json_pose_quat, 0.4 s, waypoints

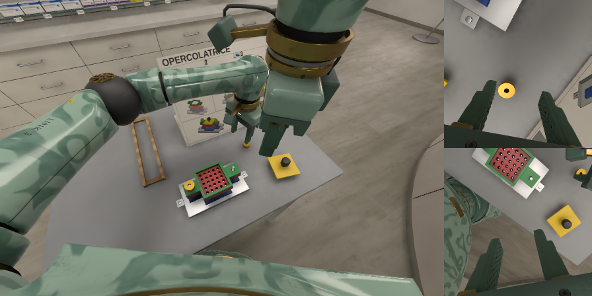R 314 -55 295, 0 0 -100, 99 -16 0, 39. L 499 -28 85, -1 1 -100, 68 74 1, 52. Base. Camera 141 5 498, 58 5 -81, 8 -100 0
{"right": {"position": [0.314, -0.055, 0.295], "rotation": [0.002, -0.763, -0.647, -0.002], "gripper": 0.039}, "left": {"position": [0.499, -0.028, 0.085], "rotation": [0.007, -0.362, -0.932, -0.005], "gripper": 0.052}, "base": [0.000, 0.000, 0.000]}

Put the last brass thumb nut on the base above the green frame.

{"right": {"position": [0.321, -0.148, 0.328], "rotation": [0.000, -0.763, -0.647, 0.002]}, "left": {"position": [0.507, -0.055, 0.075], "rotation": [0.004, -0.347, -0.938, -0.001]}}
